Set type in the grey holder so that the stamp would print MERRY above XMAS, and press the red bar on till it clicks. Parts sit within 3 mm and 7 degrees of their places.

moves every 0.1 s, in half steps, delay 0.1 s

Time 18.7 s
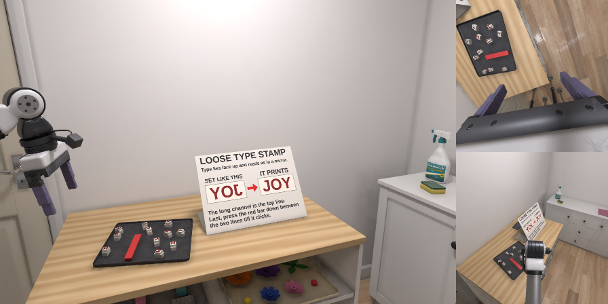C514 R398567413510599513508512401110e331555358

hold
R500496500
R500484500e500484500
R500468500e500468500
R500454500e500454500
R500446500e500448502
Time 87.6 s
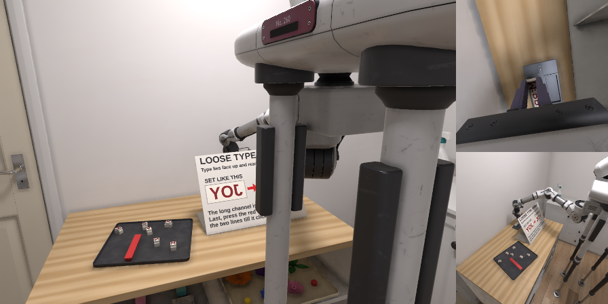C514 R511623578520598506530500405018e556531514

hold
R500504500500502500500
R500510500
R500518500
R500522500
R500522500
R498520500
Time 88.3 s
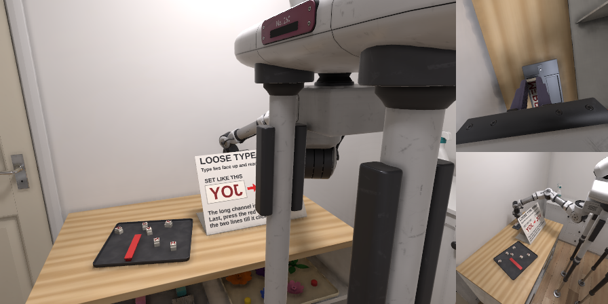C514 R511626578520598506529500404018e555533514

R498518498
R498514498
R498510500
R498506500
hold
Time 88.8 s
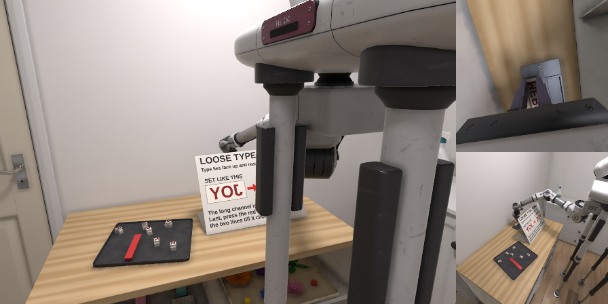C514 R510631578520598506529500404018e555535515

hold
R500502500500500500515
R500502500500500500512
hold
hold
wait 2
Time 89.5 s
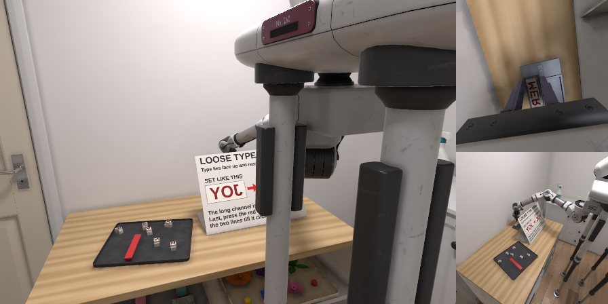C514 R510631578520598506530500404033e555535515

R500500500
hold
hold
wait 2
R498480500
R491460496
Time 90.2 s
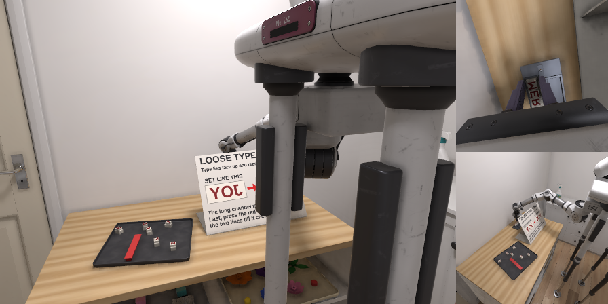C514 R510631578520598506529500404030e555535515

R463452478500498500500
R429462457500496500500
R399472440500492500500
R387480432500490500500
R383482429500488500500
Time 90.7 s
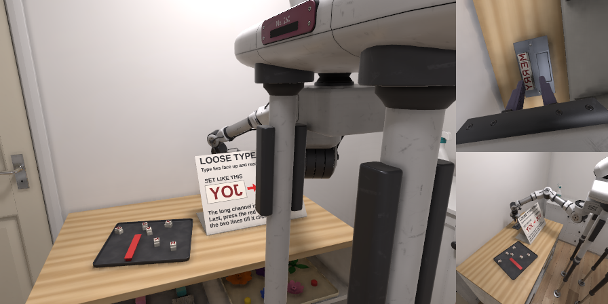C514 R494621569520598507533500406030e550529514

R385484428500486500500
R384486426500482500500
R384490424498478500500
R385492422498474500500
R387494422500470500500
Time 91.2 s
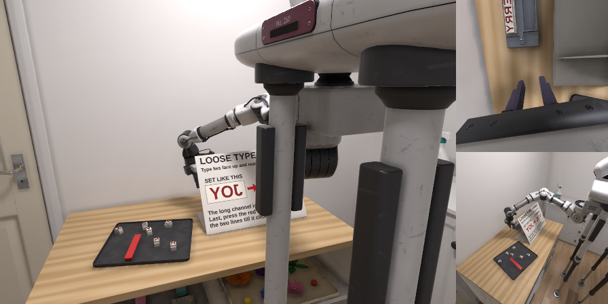C514 R464618550519598510548500412030e532526512

R387498420500466500500
R387500420500466500500
R389504419500468500500
R389506419500468502500
R389510417500468502500
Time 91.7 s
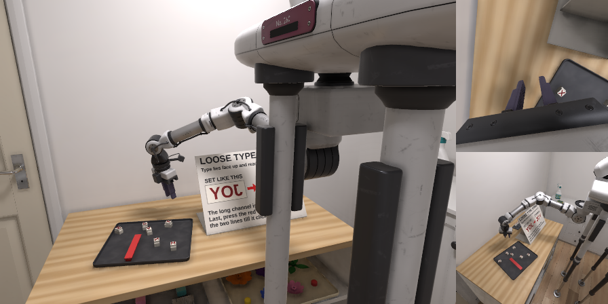C514 R435617529515598515571499429030e512529506

R390512415500470500500
R390510415500474500500
R390510415500478500500
R395508418500480502500
R404512423500484502500
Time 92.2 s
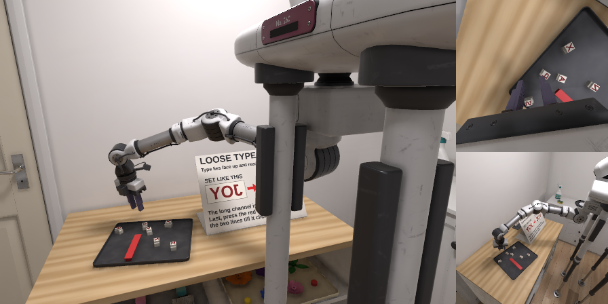C514 R407620508511598518586499448030e489537492

R428522444500490502500
R453532466500494500500
R479528488
R493516497
R498504502500500502500
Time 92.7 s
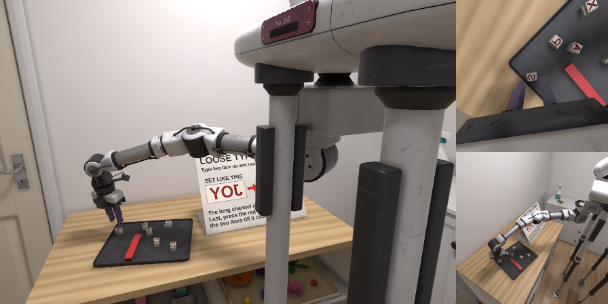C514 R393626497510598518589499455030e474546477

hold
hold
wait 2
R503514506
R503528507
R504536509
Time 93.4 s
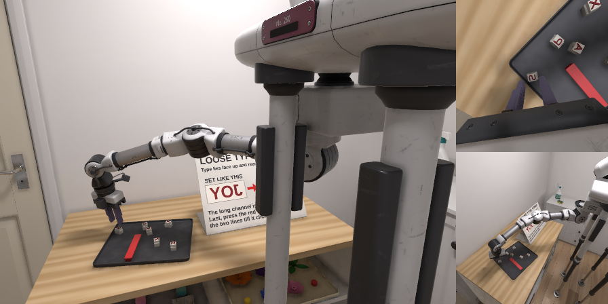C514 R393627498509598518589500455030e474547477

R501530508
R503522504
R500512502
R500506502
R500502500
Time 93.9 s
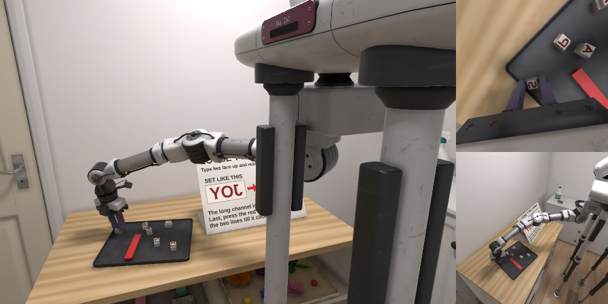C514 R394633499510598518589500455030e474551477

hold
R500498500500500500470
R500500500
hold
hold
hold
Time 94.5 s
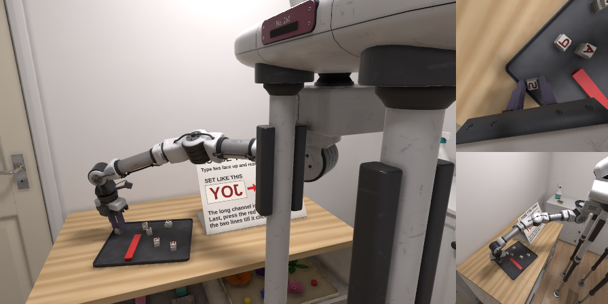C514 R394634500509598518589500455021e474551476

hold
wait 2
R500480500
R505460503
R528448519
R560456535
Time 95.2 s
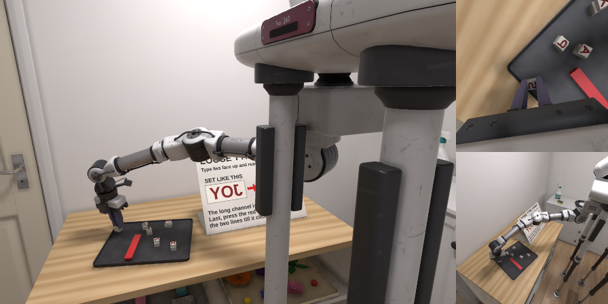C514 R394630500509598518589500455018e475549478

R588472555500500500500
R606490565e593444582
R615500572e600452575
R616500574500504498500
R614500576500508498500
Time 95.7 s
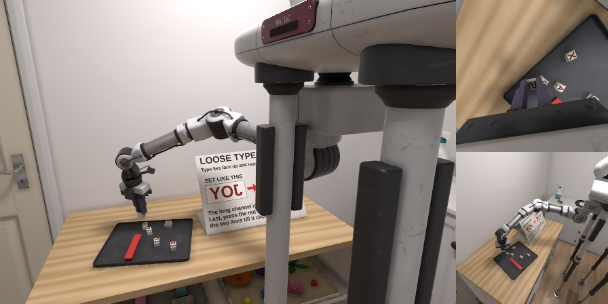C514 R416624513509598519589501455018e495535497

R611500579500512500500
R608500583500518500500
R604500588500524498500
R604500588498532498500
R606500586500536500500
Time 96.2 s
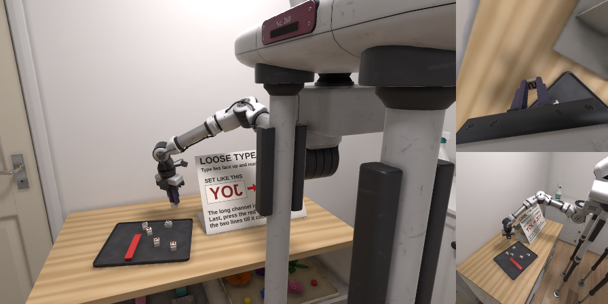C514 R444624534512598518583500444018e518529508

R611496579500540500500
R615490568500542500500
R619486561500544500500
R620484554500544498500e587496508
R619482549500542498500e589502506
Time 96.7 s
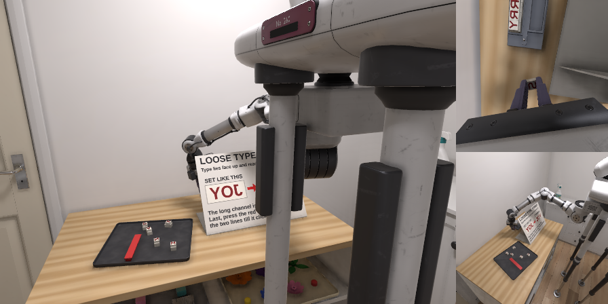C514 R473622552516598512558500418018e538526512

R612486544500538500500
R586502533500530500500
R555520522500520500500
R524522510
R509514504
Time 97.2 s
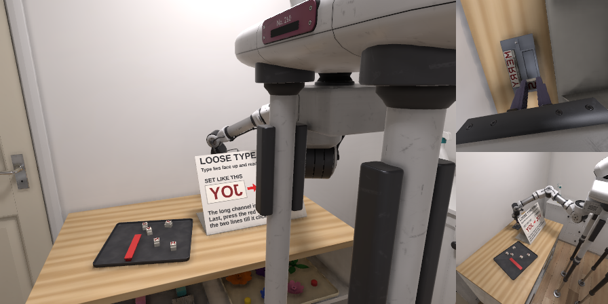C514 R498621562519598506531500405018e555527513

hold
hold
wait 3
R500504498
R502510498500502500500
R502520498
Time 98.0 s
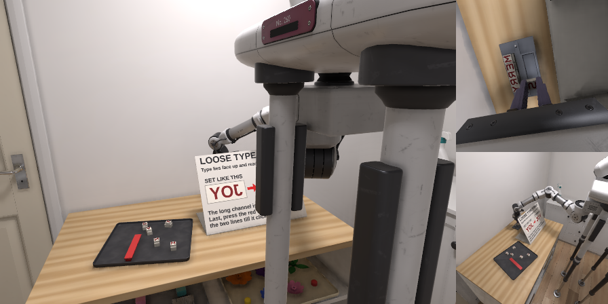C514 R499623562520598506530500405018e555528513

R500524500
R498522500
R496518501
R496516499
R498514498
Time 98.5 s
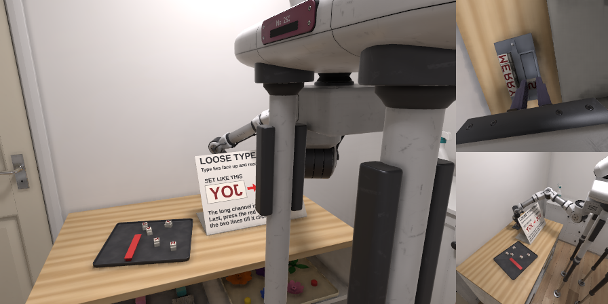C514 R499629562520598506529500404018e554530514

R498510500
R498508500
hold
hold
R500502500500500500514
R500502500500500500512
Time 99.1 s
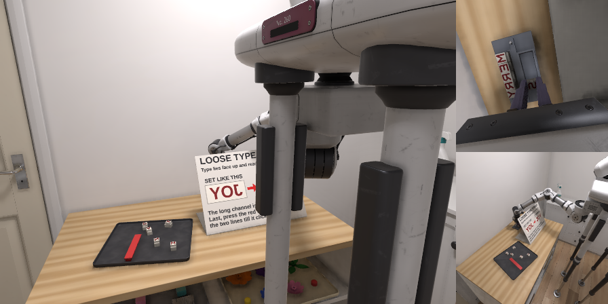C514 R499631562520598506529500404018e554532514

hold
R500500500
hold
hold
hold
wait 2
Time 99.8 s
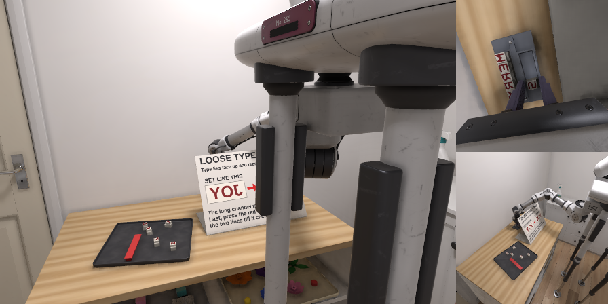C514 R498631562520598506529500404030e553532514

R500480500
R494460499500494500500
R469454500500474500500
R439464499500450500500
R413476500500430500500
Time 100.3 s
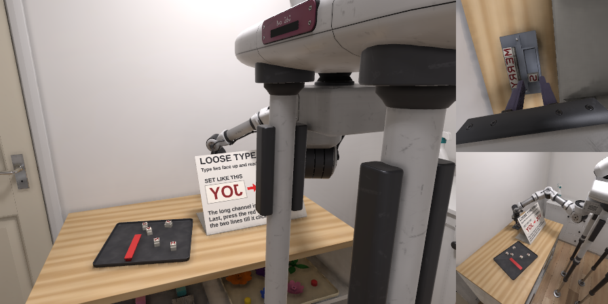C514 R494624562519598509541500409030e553529513

R402482498500422500500
R398486487500418500500
R395486475500416500500
R394488457500416500500
R391488443502416500500
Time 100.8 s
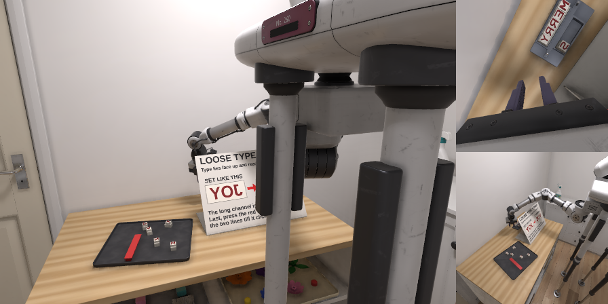C514 R472620560510598518587500451030e542529513

R391490429500418500500
R395490420500418500500
R405496410500418500500
R418502404500416500500
R436508398500416500500
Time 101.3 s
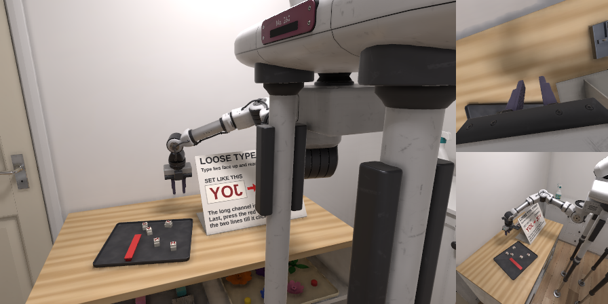C514 R443617539494598520595499530030e531530512

R449512394500418500500
R461516391500418500500
R466518395500416500500
R472516406498416500500
R474512419498418500500
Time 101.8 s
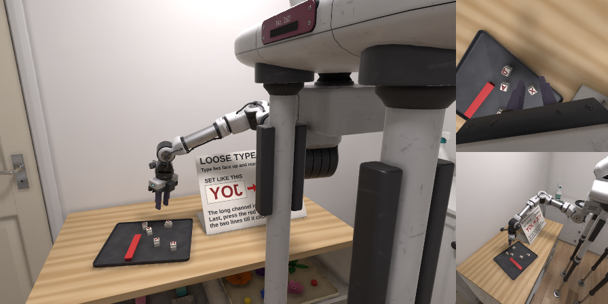C514 R431621512482598511549499587030e526532511

R478506437500418500500
R478500451500418500500
R481498465500420500500
R484500470500424500500
R486514478500442500500
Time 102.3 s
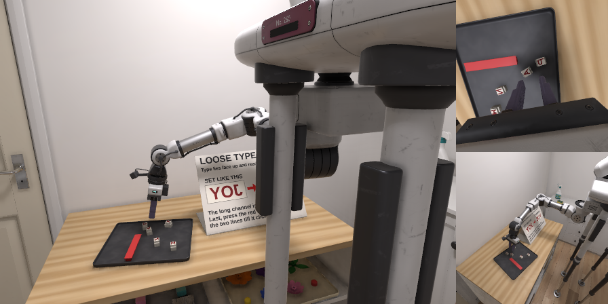C514 R426622499479598497486500599030e523538511

R487526484500462500500
R492524491500480500500
R497514496
hold
hold
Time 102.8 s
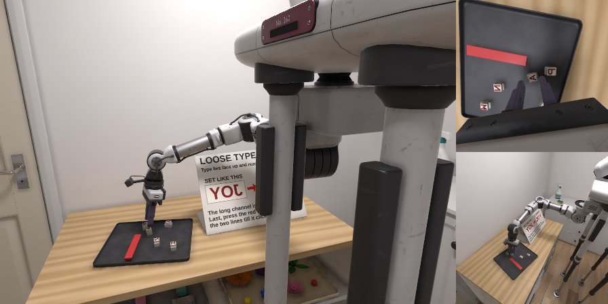C514 R423626495481598491455500590030e520543511

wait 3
R496514499
R491526498
R491532498
R494530499500502500500
R496522499
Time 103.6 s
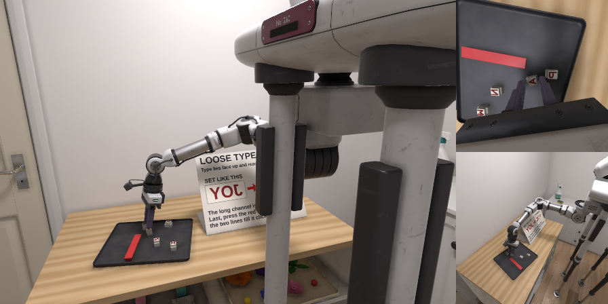C514 R422630495481598491456500590030e518546510

R498514498
hold
hold
R500500500500500500470
hold
hold
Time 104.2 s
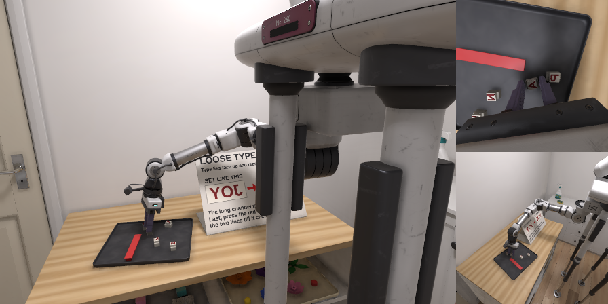C514 R421633495481598491457500590030e517548510

hold
hold
hold
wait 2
R500480498
R500458502500502500500
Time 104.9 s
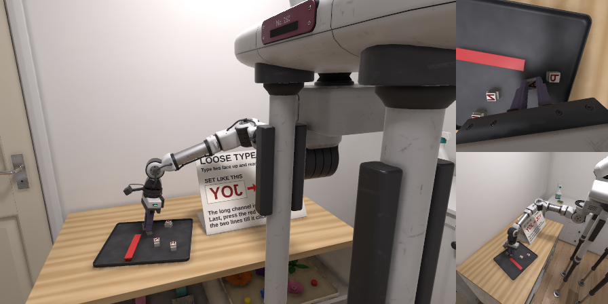C514 R421633495481598491457500590018e517548510

R501440524500520500500
R501438549500544498500
R503450571500564498500
R506464584500576498500
R518476594500582498500
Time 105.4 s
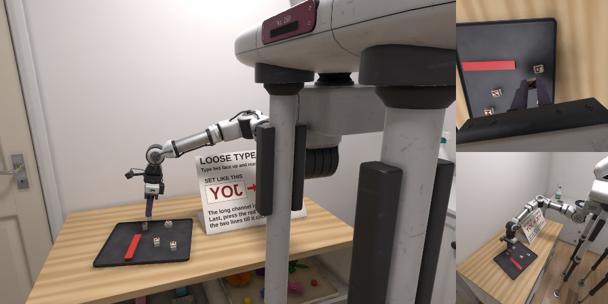C514 R421621503480598496482500598018e520539511

R529482598500584498500
R541486600500584498500
R552492600500584500500
R564496602502584500500
R574498598502584500500
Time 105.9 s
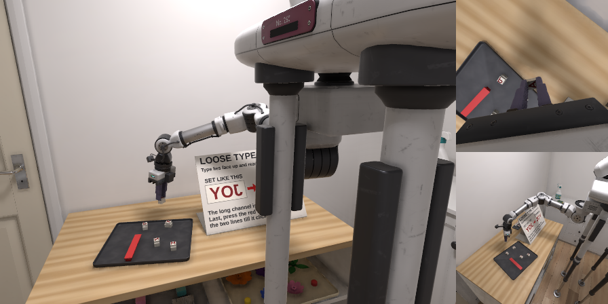C514 R430616528484598509554501584018e525534511

R584498588500584500500
R594500576500584500500
R604500564500584500500e549472503
R610500552500584500500
R615500545500584500500
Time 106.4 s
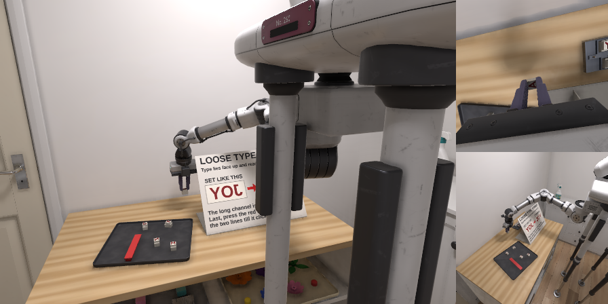C514 R452616550495598518597500525018e536529513

R618500541500584500500
R619502536500584500500
R614500533500584500500
R605502527500584498500
R594504523500584498500e545512500
